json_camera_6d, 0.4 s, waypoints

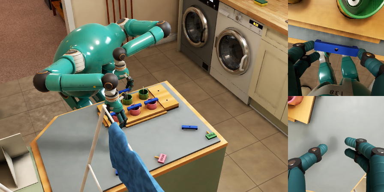R -127 127 1428, 6 80 60, 79 32 -51, 31, tips 0 -25 146, 12 24 147, -12 24 147. L -122 -35 1760, 2 78 62, -81 38 -45, 71, tips 0 47 146, 12 -45 147, -12 -38 147. Base. Camera 1120, -2 -78 -62
{"right": {"position": [-0.127, 0.127, 1.428], "rotation": [0.604, -0.509, 0.614, 0.795, 0.324, -0.513], "gripper": 0.031, "thumb": [0.000, -0.025, 0.146], "index": [0.012, 0.024, 0.147], "middle": [-0.012, 0.024, 0.147]}, "left": {"position": [-0.122, -0.035, 1.760], "rotation": [0.592, 0.492, -0.639, -0.806, 0.383, -0.451], "gripper": 0.071, "thumb": [0.000, 0.047, 0.146], "index": [0.012, -0.045, 0.147], "middle": [-0.012, -0.038, 0.147]}, "base": [0.000, 0.000, 0.000]}

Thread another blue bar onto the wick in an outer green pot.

{"right": {"position": [-0.121, 0.188, 1.370], "rotation": [0.324, -0.592, 0.738, 0.943, 0.145, -0.298], "gripper": 0.031, "thumb": [0.000, -0.025, 0.146], "index": [0.012, 0.024, 0.146], "middle": [-0.012, 0.024, 0.147]}, "left": {"position": [-0.091, -0.088, 1.705], "rotation": [0.574, 0.499, -0.650, -0.819, 0.371, -0.438], "gripper": 0.056, "thumb": [0.000, 0.041, 0.146], "index": [0.012, -0.036, 0.147], "middle": [-0.012, -0.037, 0.147]}, "base": [0.000, 0.000, 0.000]}
